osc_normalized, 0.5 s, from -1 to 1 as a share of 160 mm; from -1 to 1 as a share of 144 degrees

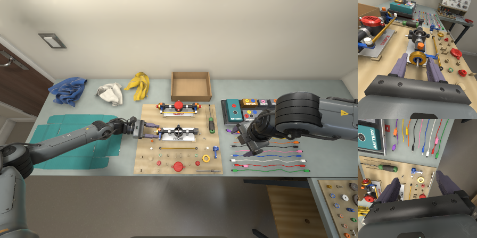R 354 -262 223, 0 0 -100, -94 -33 0, 94. L 457 125 63, -2 -94 -34, -100 2 1, 51. Base. Head 0 66. Camera 219 0 770, 41 0 -91, 0 -100 0

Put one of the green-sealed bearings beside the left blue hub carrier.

[0.000, 0.000, 0.000, 0.000, 0.000, 0.000, -1.00, -0.054, 0.185, 0.171, 0.056, -0.003, -0.036, -0.08, 0.000, 0.000, 0.000, 0.000, 0.000]
